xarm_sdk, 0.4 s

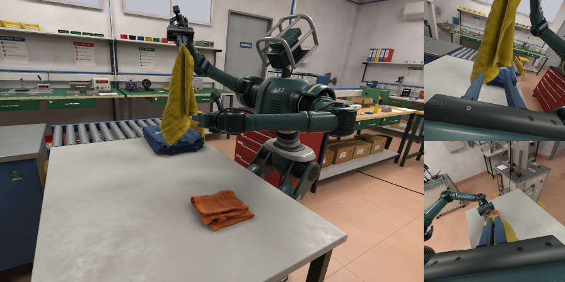R 529 -94 1324, 23 83 -50, 96 -27 0, 5. L 527 79 1074, 3 -99 -14, -100 -3 1, 45. Base. Camera 931 826 1274, -49 -81 -33, -86 50 6
right.set_servo_cartesian([529.2, -94.5, 1324.4, -180.0, -59.7, 74.5])
right.set_gripper_position(36)
left.set_servo_cartesian([527.2, 79.2, 1073.9, 177.9, -81.9, -86.0])
left.set_gripper_position(351)
base.move(0.0, 0.0, 0.0)

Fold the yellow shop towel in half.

right.set_servo_cartesian([529.2, -94.6, 1324.4, -180.0, -59.7, 74.9])
right.set_gripper_position(0)
left.set_servo_cartesian([541.0, 33.9, 1075.6, 174.9, -86.4, -90.6])
left.set_gripper_position(318)
base.move(0.1, -0.2, 0.0)
